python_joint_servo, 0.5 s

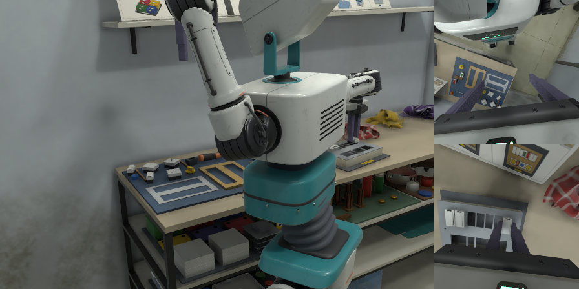R joints 90 104 -102 42 -81 82 -42, 111 -820 64, 0 0 -100, -36 -93 0, 24. L joints 162 8 -113 70 -21 109 -122, 303 38 518, 0 0 -100, 0 100 0, 128. Torso joints 391. Base. Camera -398 989 634, 54 -78 -31, -83 -56 -4
right.servo_j([1.567, 1.814, -1.785, 0.730, -1.411, 1.428, -0.732])
right.gripper.move(0.024)
left.servo_j([2.836, 0.147, -1.979, 1.218, -0.361, 1.910, -2.126])
left.gripper.move(0.128)
torso.move(0.391)
base.move(0.000, 0.000, 0.000)

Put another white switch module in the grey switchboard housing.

right.servo_j([1.567, 1.805, -1.826, 0.718, -1.377, 1.405, -0.740])
right.gripper.move(0.000)
left.servo_j([2.835, 0.143, -1.979, 1.212, -0.361, 1.913, -2.127])
